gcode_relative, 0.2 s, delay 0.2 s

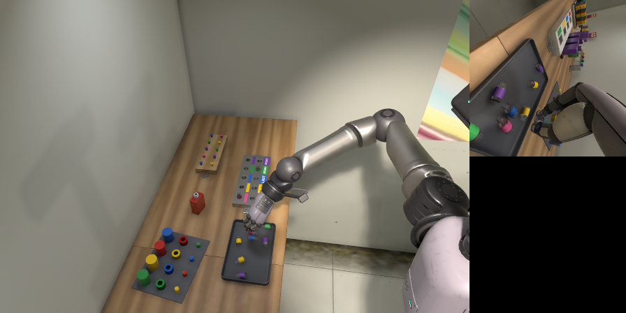R 485 -214 68, 48 -12 -87, 26 97 1, 5, tips 13 26 105, 13 49 106, 6 38 53, -8 35 48. Base. Camera 360 412 889, 18 -73 -66, -98 -18 -6

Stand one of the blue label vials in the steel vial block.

G91 G1 X4.3 Y-17.5 Z4.4 A1.8 B4.8 C-6.0 S0.0
